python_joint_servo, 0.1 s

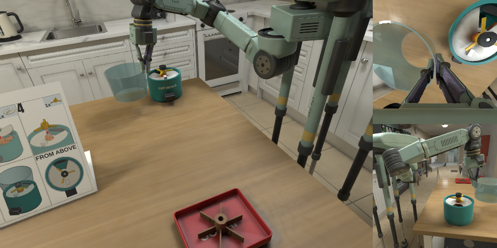R joints 60 110 -69 100 -68 97 104, 710 -18 170, 13 9 -99, -83 -54 -16, 3. Torso joints 597. Base. Camera 536 840 481, 3 -83 -56, -100 1 -7
arm.servo_j([1.041, 1.925, -1.205, 1.747, -1.181, 1.689, 1.817])
arm.gripper.move(0.003)
torso.move(0.597)
base.move(0.000, 0.000, 0.000)

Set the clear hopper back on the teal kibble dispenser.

arm.servo_j([1.111, 1.942, -1.112, 1.707, -1.126, 1.772, 1.655])
arm.gripper.move(0.000)
